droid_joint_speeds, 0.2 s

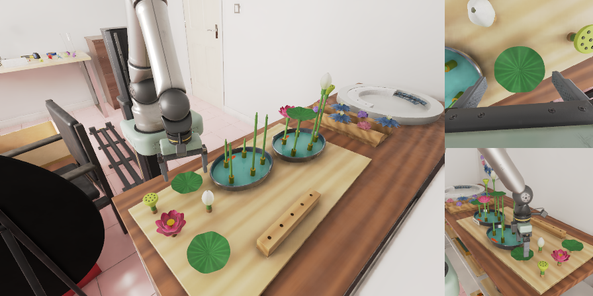R joints -3 18 -14 129 8 33 4, 415 -62 91, 0 1 -100, -36 -93 -1, 110. Torso joints 496. Camera 894 -286 532, -65 50 -56, 62 78 -3

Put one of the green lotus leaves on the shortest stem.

[0.05, 0.11, 0.03, 0.02, 0.06, -0.13, -0.07, 0.00, 0.000]
